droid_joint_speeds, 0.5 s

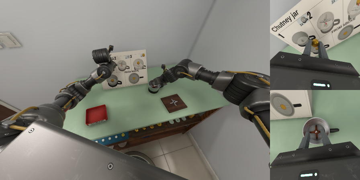R joints 86 9 -99 73 -47 -15 -70, 681 23 107, 44 37 -82, 64 -76 0, 36. L joints 47 35 -40 111 65 -113 135, 628 374 226, 64 21 -74, -15 -91 -39, 22. Torso joints 788. Base. Head 18 49. Camera 124 25 621, 62 20 -75, 31 -95 0

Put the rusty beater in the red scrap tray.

[-0.15, -0.08, -0.07, -0.24, 0.17, 0.05, -0.17, 1.00, 0.00, 0.00, 0.00, 0.00, 0.00, 0.00, 0.00, 1.00, 0.000, 0.000, 0.000, 0.000, 0.00, 0.00]
